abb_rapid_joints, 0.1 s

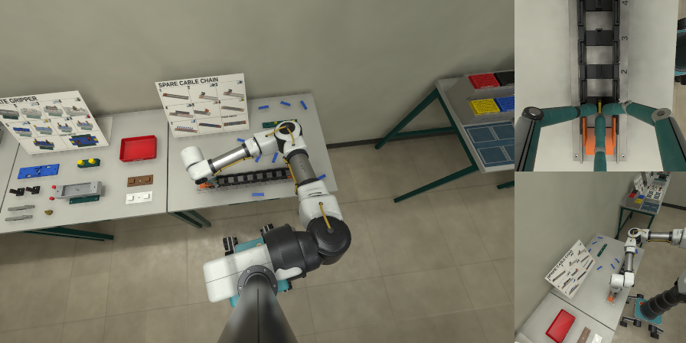R joints 75 11 -99 107 73 -89 -42, 439 87 34, 0 -10 -100, -77 63 -6, 8, tips 0 -12 198, 9 5 198, -9 5 198. Torso joints 447. Base. Camera 34 -20 1096, 34 -10 -93, -28 -96 0
MoveAbsJ [74.8,11.1,-99.3,106.7,72.7,-88.5,-42.5], vmax, fine, tool0;
g_MoveTo 8.4;
Set_thumb [0.0,-12.0,198.4];
Set_index [8.8,4.8,197.7];
Set_middle [-8.5,4.7,198.2];
Set_torso [446.8];
Set_base [0.0,0.0,0.0];

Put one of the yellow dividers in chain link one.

MoveAbsJ [74.9,11.0,-99.2,106.9,72.8,-88.7,-42.4], vmax, fine, tool0;
g_MoveTo 11.5;
Set_thumb [0.0,-12.1,198.5];
Set_index [10.4,5.7,198.7];
Set_middle [-10.2,6.0,198.6];
Set_base [0.0,-0.1,0.0];
